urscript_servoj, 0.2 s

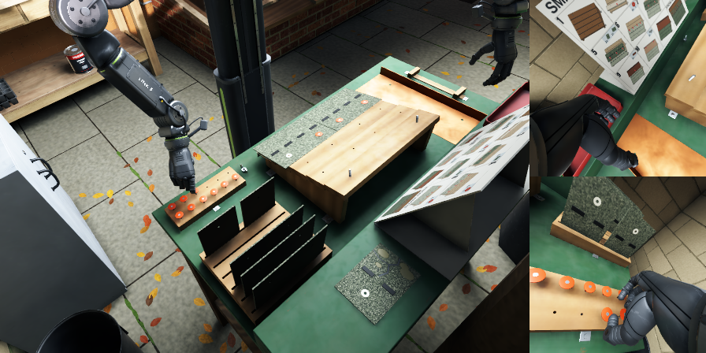R joints 31 84 -104 106 -23 -42 139, 263 -470 883, 0 0 -100, 87 -50 -1, 15, tips 14 20 90, 14 59 92, 5 37 62, -8 34 56, -18 33 50. L joints 55 33 -46 56 62 -74 -8, 616 279 1037, -34 0 -94, -88 34 32, 60, tips 12 -3 105, 18 -75 105, 3 -76 105, -10 -76 102, -23 -76 91. Torso joints 925. Base. Camera 892 -677 1625, -53 38 -76, 65 75 -8
servoj([0.5367, 1.4729, -1.8208, 1.8543, -0.4048, -0.7394, 2.4176]) # right
rq_move(206) # right
set_thumb([0.014, 0.020, 0.090]) # right
set_index([0.014, 0.059, 0.092]) # right
set_middle([0.005, 0.037, 0.062]) # right
set_ring([-0.008, 0.034, 0.056]) # right
set_little([-0.018, 0.033, 0.050]) # right
servoj([0.9545, 0.5733, -0.7979, 0.9819, 1.0873, -1.2871, -0.1335]) # left
rq_move(65) # left
set_thumb([0.012, -0.003, 0.105]) # left
set_index([0.018, -0.075, 0.105]) # left
set_middle([0.003, -0.076, 0.105]) # left
set_ring([-0.010, -0.076, 0.102]) # left
set_little([-0.023, -0.076, 0.091]) # left
set_torso([0.925])
set_base([0.000, 0.000, 0.0000])

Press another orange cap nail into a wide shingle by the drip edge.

servoj([0.5250, 1.4555, -1.8228, 1.8220, -0.4232, -0.7345, 2.4409]) # right
rq_move(205) # right
set_thumb([0.014, 0.019, 0.091]) # right
set_index([0.014, 0.059, 0.091]) # right
set_ring([-0.009, 0.034, 0.056]) # right
set_little([-0.017, 0.033, 0.050]) # right
set_thumb([0.013, -0.004, 0.105]) # left
set_little([-0.023, -0.078, 0.091]) # left
set_base([0.000, 0.000, -0.0001])
